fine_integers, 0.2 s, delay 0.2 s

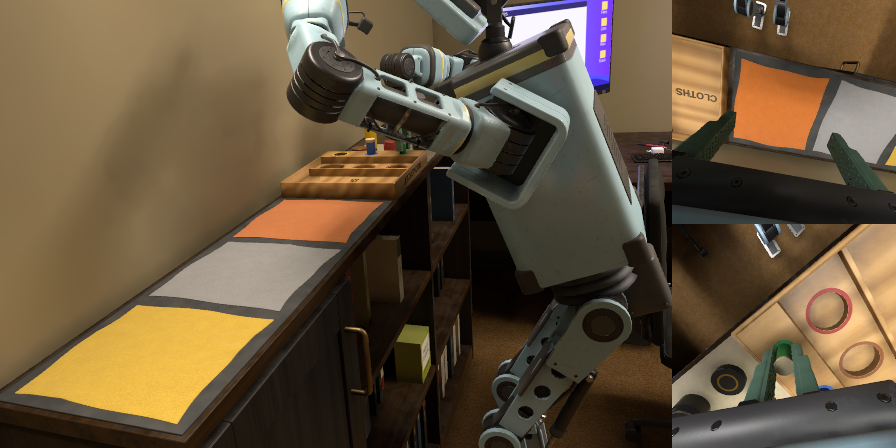R 371 -244 60, -1 0 -100, 41 91 0, 19. L 384 198 259, 0 0 -100, 0 100 0, 110. Base. Camera -106 1345 429, 38 -86 -33, -92 -37 -10
37135,-24377,5969,-6615,-30663,56,1948,38429,19770,25854,-21,-31405,-62,11000,0,0,0

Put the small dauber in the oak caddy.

37148,-24444,5934,-6608,-30652,58,1670,38438,19750,25908,-20,-31409,-62,11000,0,4,-1
